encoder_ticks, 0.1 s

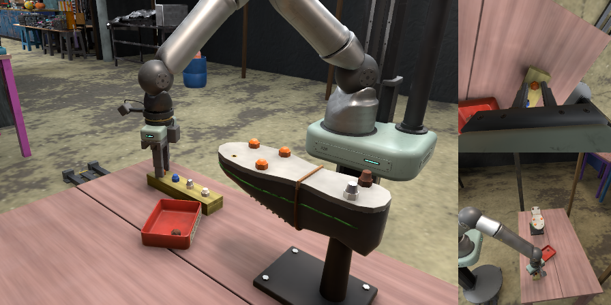R joints 36 44 14 91 -13 47 -135, 555 -250 45, 0 0 -100, -88 -48 0, 27. Torso joints 450. Base. Camera 1050 372 430, -71 -59 -40, -64 77 2
2456,2549,2211,3082,1895,2582,515,27,450,0,0,2048

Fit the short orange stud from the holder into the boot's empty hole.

2456,2551,2210,3083,1894,2578,516,27,450,0,0,2048
